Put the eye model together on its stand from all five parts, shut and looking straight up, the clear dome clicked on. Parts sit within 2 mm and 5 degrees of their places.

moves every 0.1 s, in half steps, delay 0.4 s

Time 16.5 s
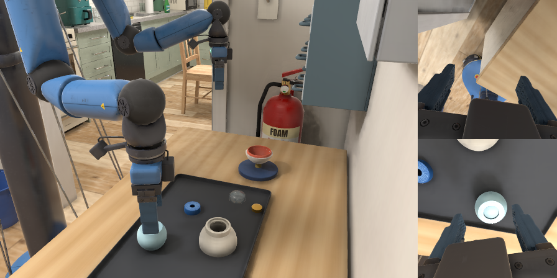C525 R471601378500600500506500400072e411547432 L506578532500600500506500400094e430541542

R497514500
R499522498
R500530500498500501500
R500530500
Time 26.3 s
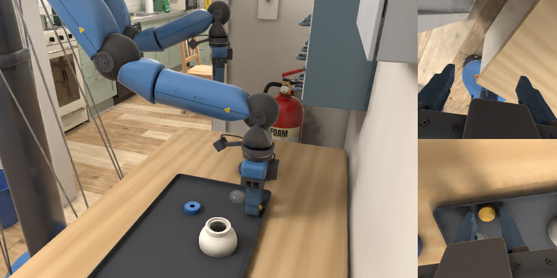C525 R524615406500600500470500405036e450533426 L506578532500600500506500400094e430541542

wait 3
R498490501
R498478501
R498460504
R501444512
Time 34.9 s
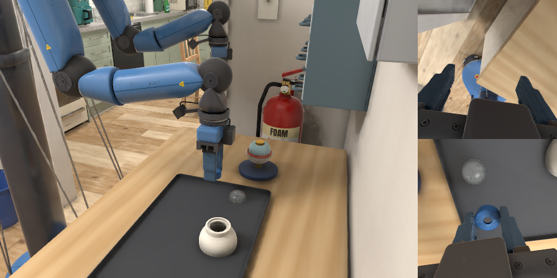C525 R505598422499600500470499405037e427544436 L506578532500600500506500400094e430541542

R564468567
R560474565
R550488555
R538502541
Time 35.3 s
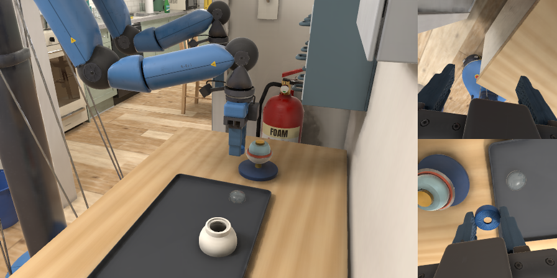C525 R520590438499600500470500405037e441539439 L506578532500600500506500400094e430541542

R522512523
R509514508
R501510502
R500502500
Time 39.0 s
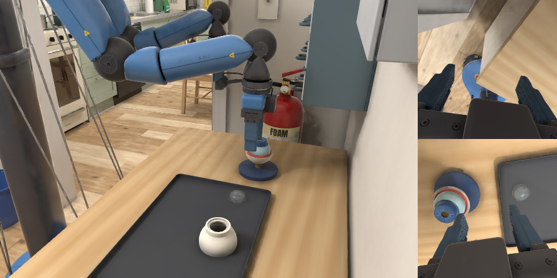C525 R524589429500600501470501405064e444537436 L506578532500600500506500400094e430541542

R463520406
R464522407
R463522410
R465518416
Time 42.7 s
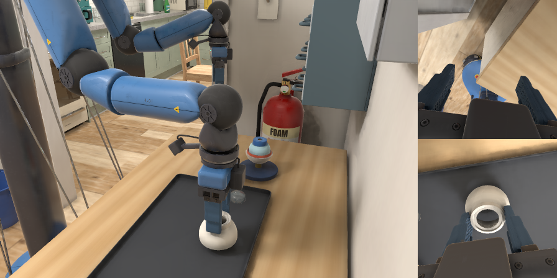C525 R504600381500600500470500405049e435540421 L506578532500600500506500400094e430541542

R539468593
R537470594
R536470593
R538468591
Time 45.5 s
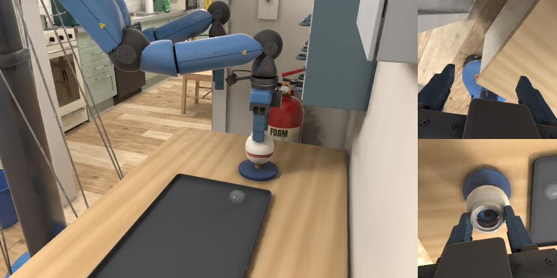C525 R533591451500600500470500405049e453532444 L506578532500600500506500400094e430541542

hold
hold
R500502500500500500515
R500502500500500500513
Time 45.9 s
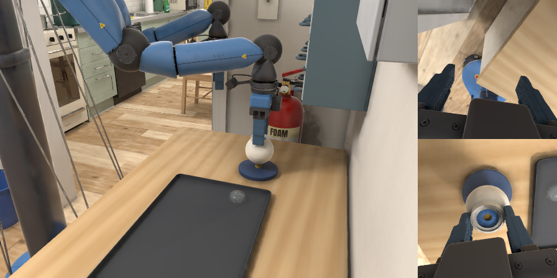C525 R533593451500600500470500405049e453532444 L506578532500600500506500400094e430541542

hold
hold
hold
R498498501
hold
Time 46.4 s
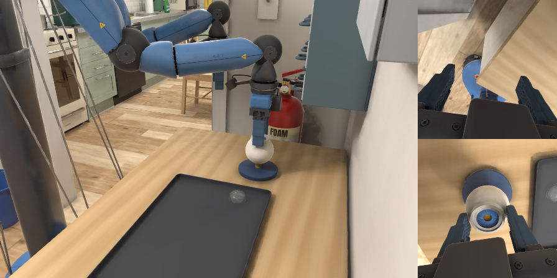C525 R533593451500600500470500405062e453532444 L506578532500600500506500400094e430541542

hold
hold
R500490500
R499478498
R496462491
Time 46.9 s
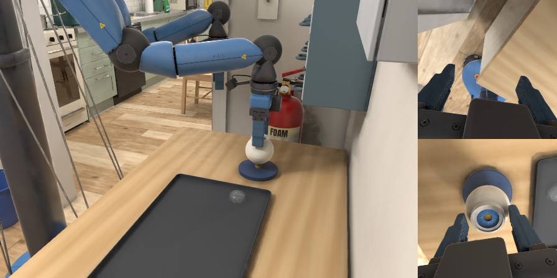C525 R533593451500600500470500405062e453532444 L506578532500600500506500400094e430541542

R489452478500500500490
R477464455
R465486429
R458506417
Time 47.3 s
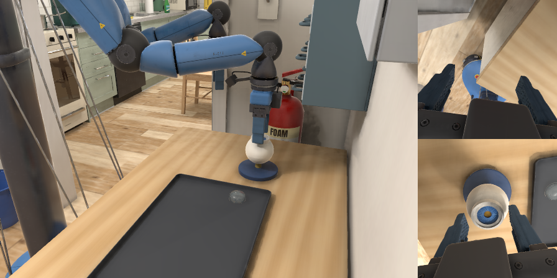C525 R532588450500600500470500405062e452533444 L506578532500600500506500400094e430541542

R458522417
R460536420498500501500
R465546426
R472558441
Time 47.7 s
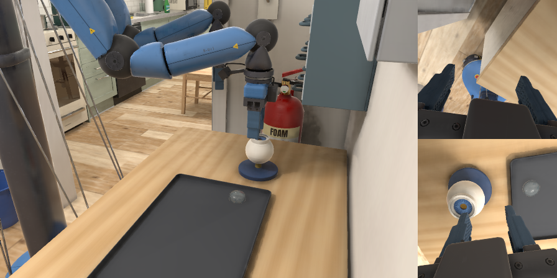C525 R525584437500600500470501405052e446537438 L506578532500600500506500400094e430541542

R479566458
R487564475
R493552488
R496534495
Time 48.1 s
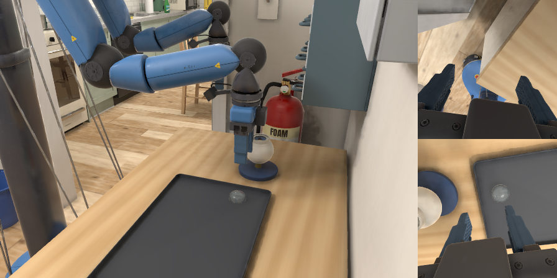C525 R518594421500600500470500405052e439540434 L506578532500600500506500400094e430541542

R499520498
hold
hold
hold
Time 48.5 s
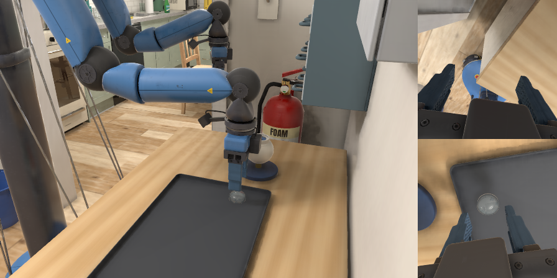C525 R515606417500600500470500405052e438540433 L506578532500600500506500400094e430541542

hold
R500510500
R500520500
R500526500
R500528500
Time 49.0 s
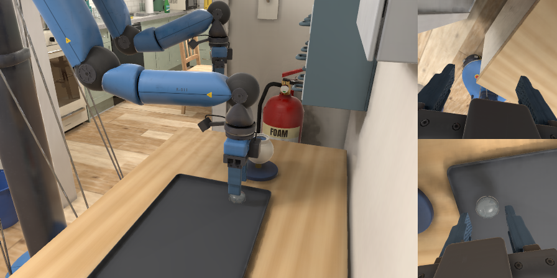C525 R516607417500600500470500405052e438540433 L506578532500600500506500400094e430541542

R500522500
R500514500
hold
hold
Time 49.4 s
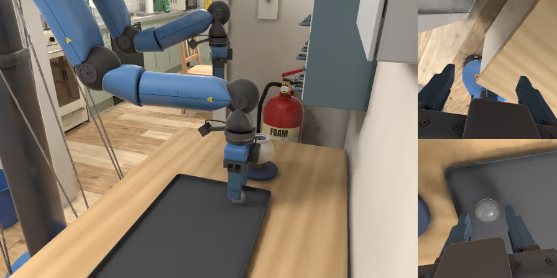C525 R516612417500600500470500405052e439540432 L506578532500600500506500400094e430541542

R498500501500500500479
hold
hold
hold
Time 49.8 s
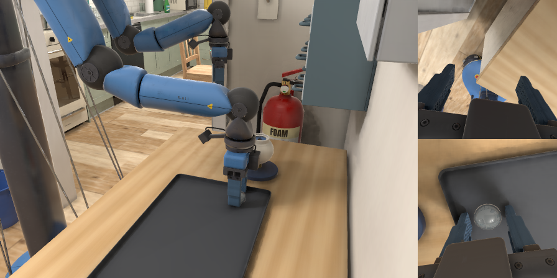C525 R516615417500600500470500405052e439540432 L506578532500600500506500400094e430541542

hold
hold
hold
hold
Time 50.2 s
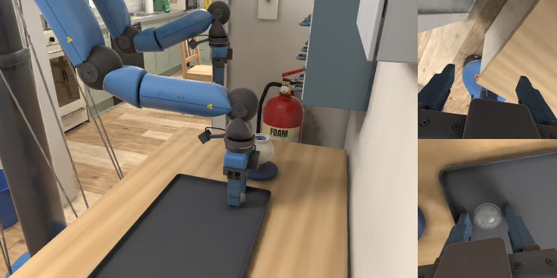C525 R515615417500600500470500405049e439540432 L506578532500600500506500400094e430541542

R500490500
R500478500
R501460502
R502444506
R505426514
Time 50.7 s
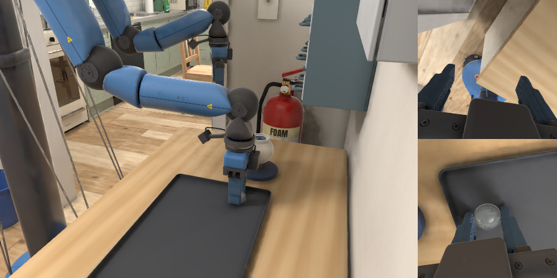C525 R515615417500600500470500405039e439540432 L506578532500600500506500400094e430541542

R511416524
R521420542
R530432557
R535450571
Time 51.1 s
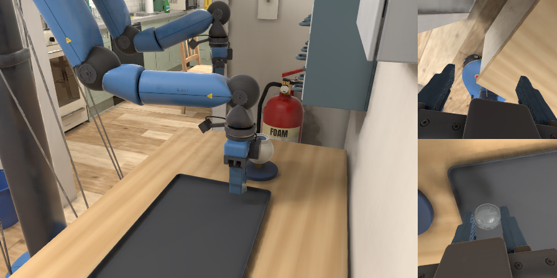C525 R516604418500600500470500405039e437541433 L506578532500600500506500400094e430541542

R538466579
R540480580
R536490575
R529498563
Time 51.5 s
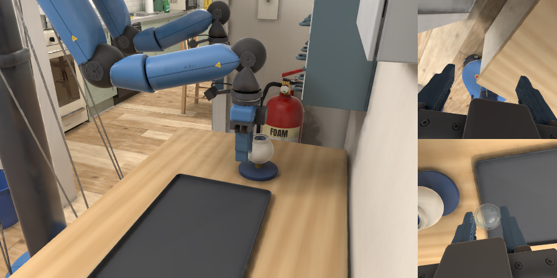C525 R521588428500600500470500405039e443538437 L506578532500600500506500400094e430541542

R523504548
R514508529
R505510514
R502506506
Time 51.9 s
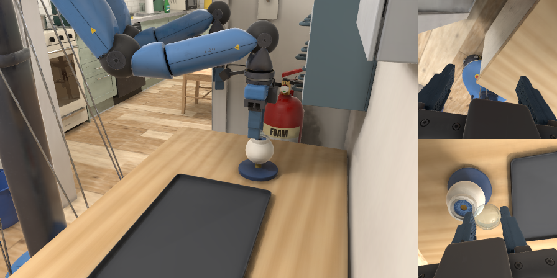C525 R530584446499600499470499405039e451534442 L506578532500600500506500400094e430541542

hold
hold
R499506498
R499512498
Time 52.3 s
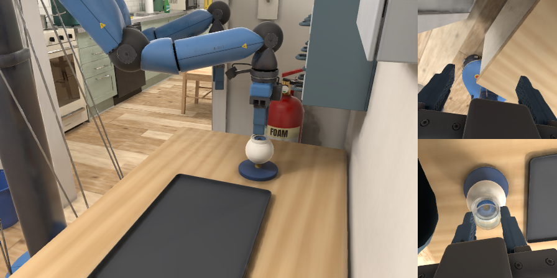C525 R532586451500600500470500405039e453532444 L506578532500600500506500400094e430541542

R500514500
R500512500
R500508500
R500506500
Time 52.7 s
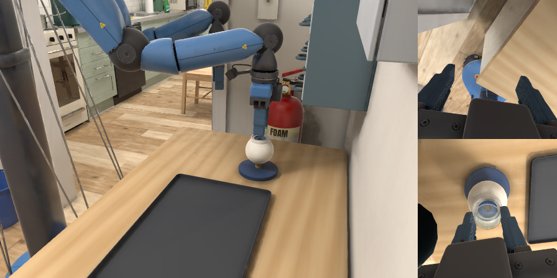C525 R532587451500600500470500405039e453532444 L506578532500600500506500400094e430541542

R500506500
R500504500
R498506501
R498506501
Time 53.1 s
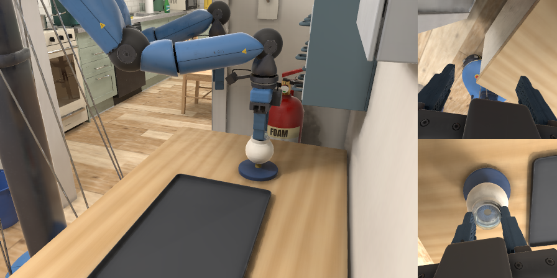C525 R532590451500600500470500405039e453532444 L506578532500600500506500400094e430541542

hold
hold
R500504500
R500502500500500500523
hold
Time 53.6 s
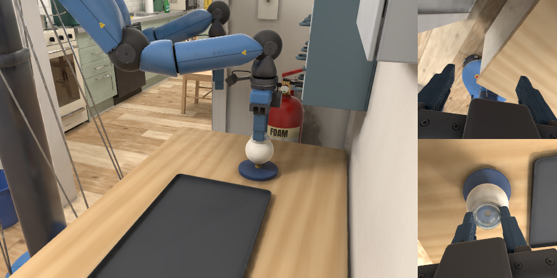C525 R532590451500600500470500405039e453532444 L506578532500600500506500400094e430541542

hold
hold
R498500501
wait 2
R499488498
R497476500500500500532
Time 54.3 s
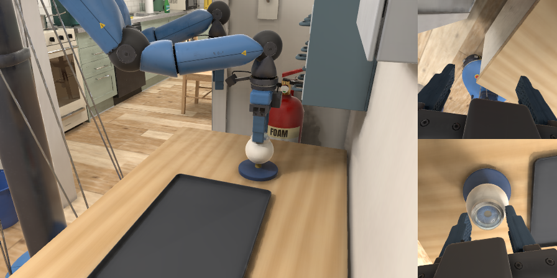C525 R532591451500600500470500405062e453532444 L506578532500600500506500400094e430541542

R488458504
R474444509
R447450519
R423466527
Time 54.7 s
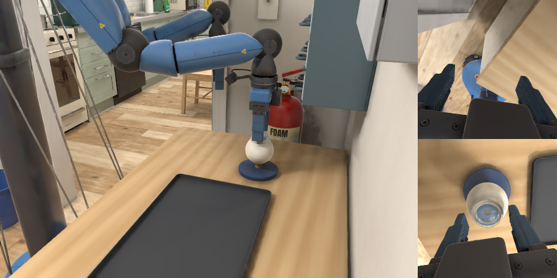C525 R532588451500600500470500405076e453533444 L506578532500600500506500400094e430541542

R423482527
R437492522501500502500
R458498517
R474502509
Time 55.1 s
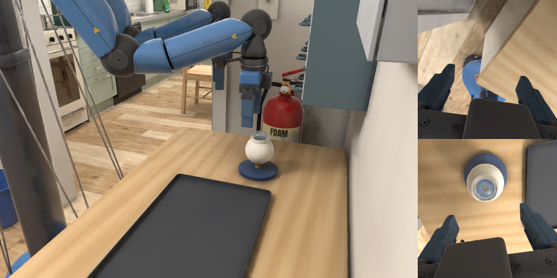C525 R521578455500600500470500405094e444538445 L506578532500600500506500400094e430541542

R488502504
hold
hold
hold
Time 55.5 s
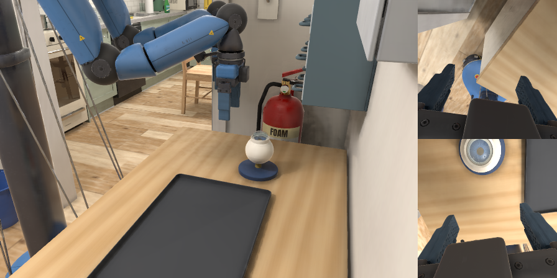C525 R511576459500600500470500405094e436541446 L506578532500600500506500400094e430541542

hold
hold
hold
hold
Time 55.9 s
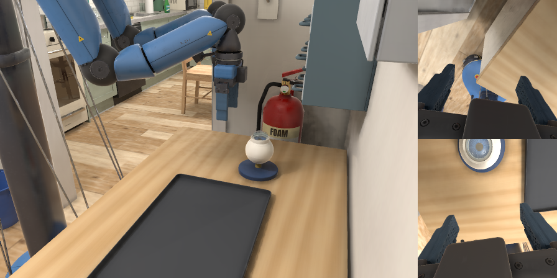C525 R511577459500600500470500405094e436541446 L506578532500600500506500400094e430541542

hold
hold
hold
hold
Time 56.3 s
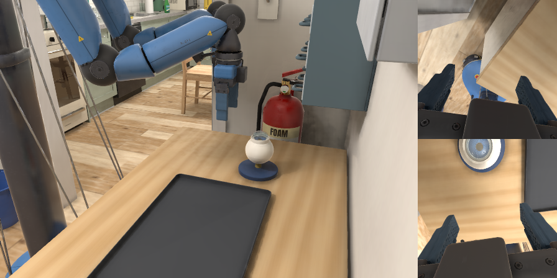C525 R511577459500600500470500405094e436541446 L506578532500600500506500400094e430541542

done
